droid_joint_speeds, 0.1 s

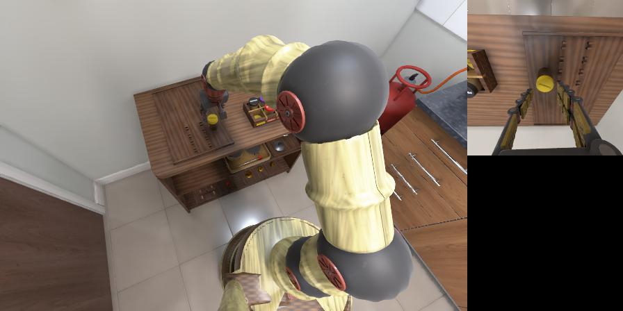R joints -25 5 33 92 -1 31 1, 599 270 875, 31 14 -94, -42 91 0, 56. Torso joints 63. Camera 41 193 1535, 47 -1 -88, -2 -100 0

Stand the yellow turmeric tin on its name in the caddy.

[0.01, 0.05, 0.03, -0.02, 0.01, -0.07, -0.01, 0.58, 0.000]
